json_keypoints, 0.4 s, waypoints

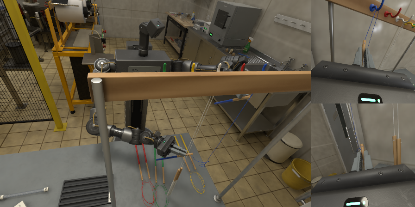R 670 104 281, 70 67 23, 69 -72 0, 8. L 687 229 636, 95 -31 7, -32 -95 0, 8. Base. Camera 1032 -205 922, -73 26 -63, 23 96 12
{"right": {"points": [585.0, 23.8, 253.2, 659.8, 114.5, 281.0, 679.3, 93.9, 281.1]}, "left": {"points": [573.2, 266.3, 627.4, 682.3, 215.1, 636.0, 691.2, 242.1, 636.0]}, "base": [0.0, 0.0, 0.000]}

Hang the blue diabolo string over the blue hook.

{"right": {"points": [602.8, 31.4, 242.2, 675.3, 119.0, 281.7, 689.8, 104.6, 281.8]}, "left": {"points": [581.9, 275.7, 500.7, 684.2, 219.1, 529.6, 692.5, 237.8, 529.6]}}
